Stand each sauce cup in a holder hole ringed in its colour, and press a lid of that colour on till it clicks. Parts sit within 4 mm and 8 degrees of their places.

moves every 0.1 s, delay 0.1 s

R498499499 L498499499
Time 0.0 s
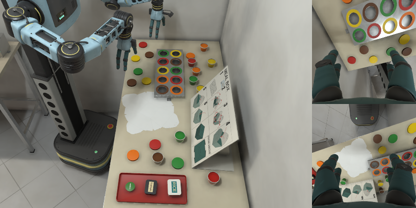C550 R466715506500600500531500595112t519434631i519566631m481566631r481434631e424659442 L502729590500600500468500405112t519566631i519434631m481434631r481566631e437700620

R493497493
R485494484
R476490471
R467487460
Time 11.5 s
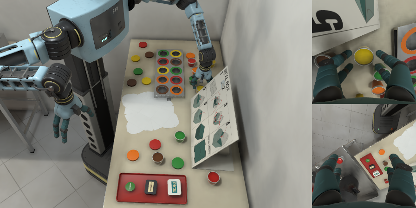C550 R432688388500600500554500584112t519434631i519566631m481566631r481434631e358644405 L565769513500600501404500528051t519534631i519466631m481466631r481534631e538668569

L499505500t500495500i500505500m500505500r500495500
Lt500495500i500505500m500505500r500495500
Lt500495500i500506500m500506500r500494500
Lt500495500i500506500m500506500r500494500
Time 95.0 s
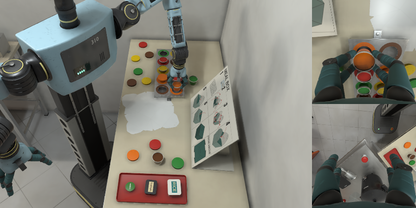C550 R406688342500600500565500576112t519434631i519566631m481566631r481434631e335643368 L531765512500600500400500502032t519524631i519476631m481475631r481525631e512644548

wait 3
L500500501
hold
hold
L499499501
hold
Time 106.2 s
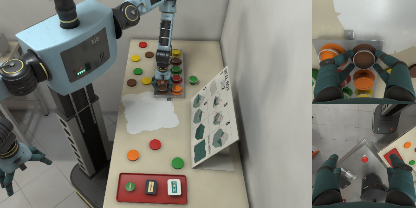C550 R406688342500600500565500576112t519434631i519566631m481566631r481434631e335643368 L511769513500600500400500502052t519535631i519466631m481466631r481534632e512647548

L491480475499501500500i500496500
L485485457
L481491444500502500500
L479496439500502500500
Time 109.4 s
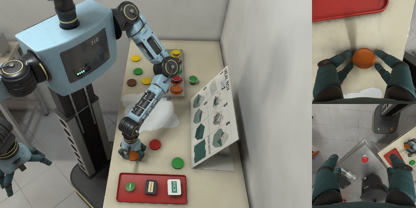C550 R405688341500600500565500576112t519434631i519566631m481566631r481434631e335644368 L476777409500600500401500515052t519533631i519465631m481466631r481535631e513697471

Lt500495500i500505500m500505500r500495500
Lt500495500i500505500m500505500r500494500
Lt500495500i500505500m500501500
Lt500501500i500502500r500500499
Lt499498500i500505499m500506499r500494499
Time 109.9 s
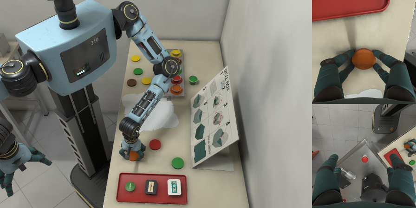C550 R405688341500600500565500576112t519434631i519566631m481566631r481434631e335644368 L476777409500600500401500515041t519528631i519470631m481468631r481530632e513697472

Lt499496499i500508498m500510498r500492498
Li500507498m500509498
L500499501t500496499i500506499
L500494501m500507499e503496497
L500485502e507493498
L502469505
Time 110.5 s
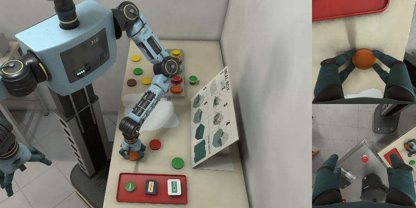C550 R405688341500600500565500576112t519434631i519566631m481566631r481434631e335644368 L476777409500600500401500515040t519528631i519472631m481470631r481530631e513697472

L505458510
L513462525
L521476541501499500500
L527489551501498500500e524485547
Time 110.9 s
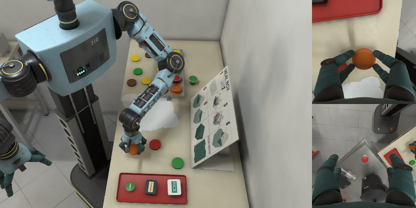C550 R405688341500600500565500576112t519434631i519566631m481566631r481434631e335644368 L478765413500600499401500515040t519528631i519472631m481470631r481529631e519692475

L528496555e521483551
L529499556500498500500e517480554
L529500556501498500500e512478556
L529500556501498500500e507476556
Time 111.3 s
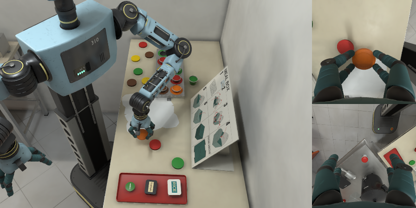C550 R406688341500600500565500576112t519434631i519566631m481566631r481434631e335644368 L488762432500600499401500513040t519527631i519472631m481469631r481529631e527687494

L528501556501498499500e503473555
L528501556e499471554
L528500555501498500500e495468552
L528500555501498500500e491467549
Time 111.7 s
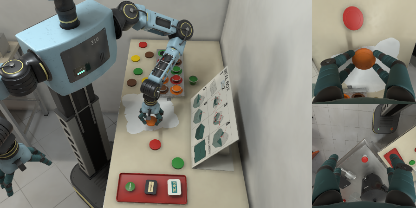C550 R405688341500600500565500576112t519434631i519566631m481566631r481434631e335643368 L498762451500600499401500510040t519527631i519472631m481470631r481529631e529677515

L528500555500498500500e487464547
L528500555500498500500
L528500554500498500500
L528500555501498500500
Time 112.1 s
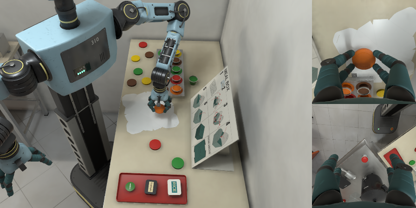C550 R406688341500600500565500576112t519434631i519566631m481566631r481434631e335644368 L508762471500600499400500508040t519527631i519472631m481470631r481529631e524664533

L528500555501498500500
L528500555501498500500
L529500554501498499500
L529500554501498499500
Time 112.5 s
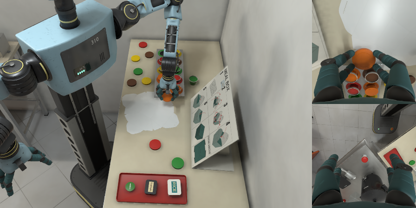C550 R406688342500600500565500576112t519434631i519566631m481566631r481434631e335644368 L518762491499600500400499505040t519527631i519472631m481470631r481529631e517651544

L528500553
L523501544500498500500
L517502533500498500500
L510502520
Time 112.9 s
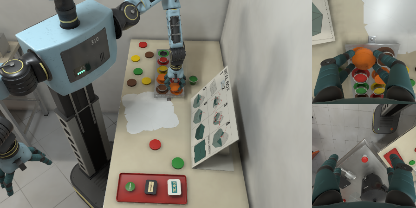C550 R406688342500600500565500576112t519434631i519566631m481566631r481434631e335644368 L528762510500600500400500503040t519527631i519472631m481469631r481529631e511643548

L505502511
hold
hold
L500500500
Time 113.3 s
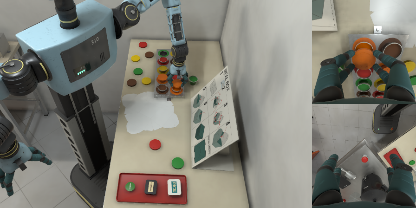C550 R406688342500600500565500576112t519434631i519566631m481566631r481434631e335644368 L531763516500600500400500502040t519527631i519472631m481469631r481529631e510642549

hold
hold
L497506494
L494512488
L495512489
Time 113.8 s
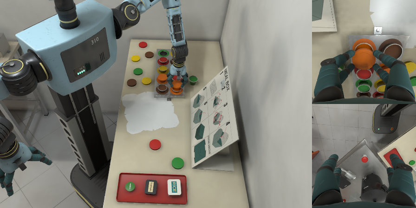C550 R405688342500600500565500576112t519434631i519566631m481566631r481434631e335644368 L530764514500600500400500502040t519527631i519472631m481469631r481529631e511643549

L497509495
L499504499
hold
hold
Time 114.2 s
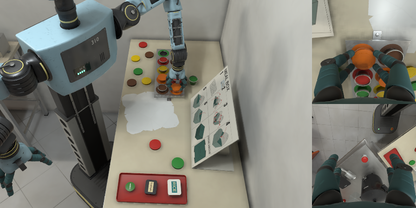C550 R406688342500600500565500576112t519434631i519566631m481566631r481434631e335644368 L529767512500600500400500502040t519528631i519472631m481469631r481529631e513646547

L499501501i499504499m499505499r499495499
L499502501t500499500i500501500m500502500r500498500
L499505501t500501500i500499500m500499500r500501500
L500506501t500503500i500497500m500497500r500503500
L504506500t500505500i500495500m500495500r500505500
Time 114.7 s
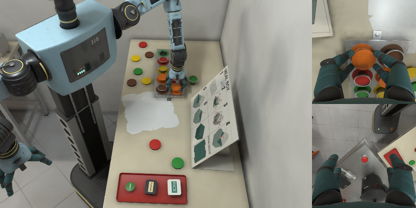C550 R405688342500600500565500576112t519434631i519566631m481566631r481434631e335643368 L529768512500600500400500502042t519529631i519470631m481468631r481531631e513647547

L508504500t500512500i500489500m500489500r500511500
L510502500m500491500r500509500
L509500500t500507500i500494500m500495500r500506500
L503496500m500499500r500502500
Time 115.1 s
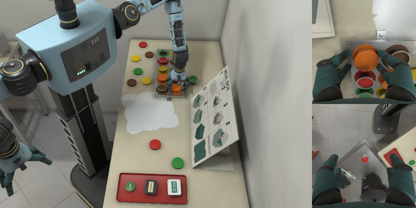C550 R406688342500600500565500576112t519434631i519566631m481566631r481434631e335644368 L532770513500600500400500502062t519539631i519461631m481460631r481539631e514648546

L497492500m500501500
L496487501
L496483498
L493484484
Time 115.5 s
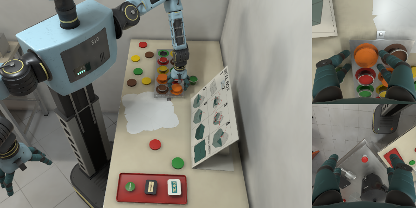C550 R406688342500600500565500576112t519434631i519566631m481566631r481434631e335644368 L532766512500600500400500502063t519540631i519460631m481460631r481540631e513647547

L488488468
L483493453
L480497445
L479499440
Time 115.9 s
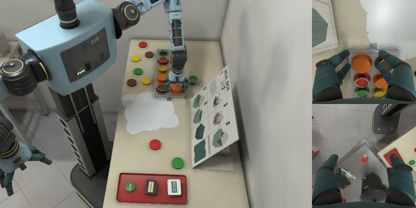C550 R405688342500600500565500576112t519434631i519566631m481566631r481434631e335644368 L528762500500600500400500502063t519540631i519460631m481460631r481540631e514647546

L479500439
L479499439
L478499440499500500500e522531465
L477499440
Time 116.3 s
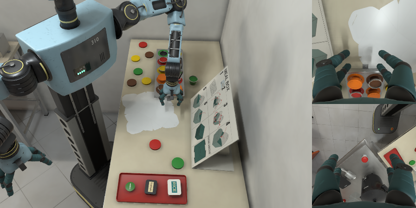C550 R406688342500600500565500576112t519434631i519566631m481566631r481434631e335644368 L520762478500600500400500502063t519540631i519460631m481460631r481540631e521658538

L478499440
L478500439
L478500439
L478499440
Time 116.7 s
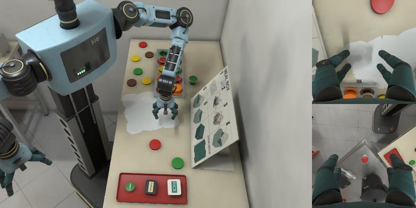C550 R406688341500600500565500576112t519434631i519566631m481566631r481434631e335643368 L513763455500600500400500502063t519540631i519460631m481460631r481540631e528670523

L478499440
L478503441e499524442
L479508444e495521444
L484514460
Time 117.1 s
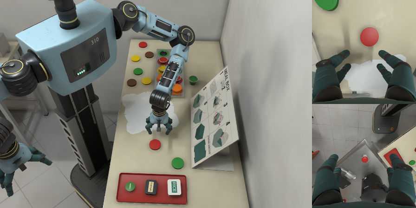C550 R406688341500600500565500576112t519434631i519566631m481566631r481434631e335643368 L505763433500600501400500502063t519540631i519460631m481460631r481540631e530680503

L491518477
L496517492
L499512500
hold
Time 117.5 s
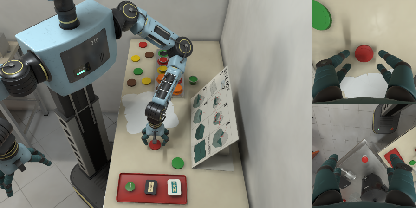C550 R405688341500600500565500576112t519434631i519566631m481566631r481434631e335643368 L502769424500600501400500502063t519540631i519460631m481460631r481540631e528686491

hold
L500500501
hold
hold
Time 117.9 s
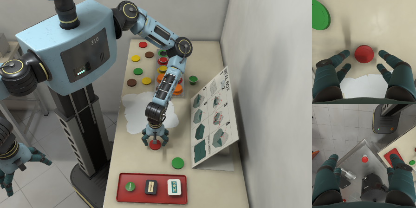C550 R405688341500600500565500576112t519434631i519566631m481566631r481434631e335643368 L502770424500600500400500502063t519540631i519460631m481460631r481540631e527686491

L499510502t500495500i500505500m500505500r500495500
L499519502
L499521502t500495500i500505500m500505500
L500516501t500495500i500505500m500505500r500495500
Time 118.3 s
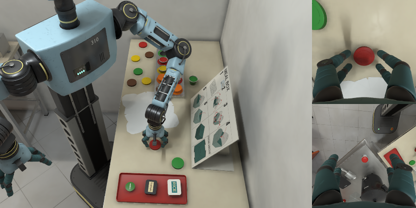C550 R405688341500600500565500576112t519434631i519566631m481566631r481434631e335643368 L502774425500600500400500502056t519536631i519464631m481463631r481537631e526687490

Lt500495500i500505500m500505500r500495500
Lt500495500i500505500m500505500r500495500
Lt500495500i500505500m500505500r500495500
Lt500495500i500505500m500505500r500495500
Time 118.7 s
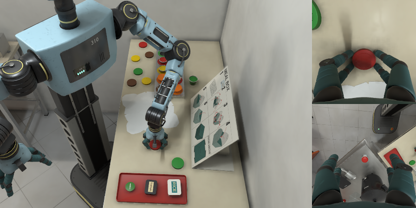C550 R405688341500600500565500576112t519434631i519566631m481566631r481434631e335643368 L502777424500600500400500502046t519531631i519469631m481468631r481532631e525689489

Lt500495500i500505500m500501500r500499500
Lt500499500i500502500m500502500r500497500
Lt500496499i500507498m500508498r500492498
Lt500497499m500509498
hold
Lm500507499
L500494501i500505499
L500485502
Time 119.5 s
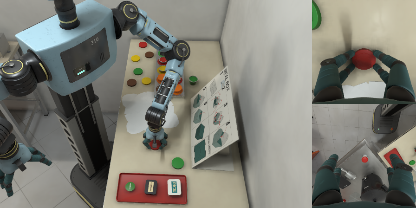C550 R405688341500600500565500576112t519434631i519566631m481566631r481434631e335643368 L502777425500600500400500502039t519528631i519472631m481470631r481530631e525689490

L501468506e511486509
L503457514e515479517
L508462530
L513476548
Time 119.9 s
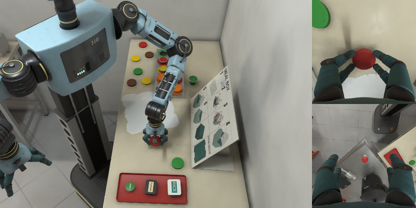C550 R405688341500600500565500576112t519434631i519566631m481566631r481434631e335644368 L502768426500600500400500502039t519528631i519472631m481470631r481530631e528685493

L516490560
L517497564
L517500564
L517500564
